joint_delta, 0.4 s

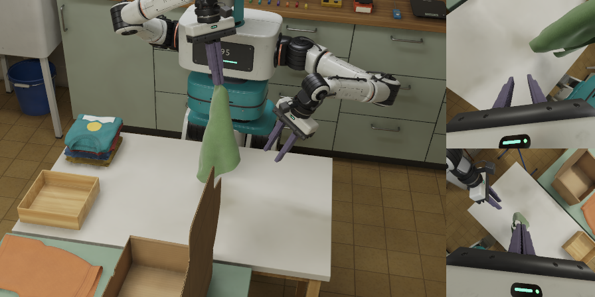R joints 120 6 -69 73 107 -104 35, 425 56 377, 19 23 -96, 68 -74 -4, 2. L joints 82 66 -65 112 108 -92 19, 407 229 150, 1 -37 -93, -50 -81 31, 37. Torso joints 282. Base. Camera 1808 392 1184, -79 -18 -59, -25 97 3

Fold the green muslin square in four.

R495498507502492495434498 L467510516483534526364500 B500500500
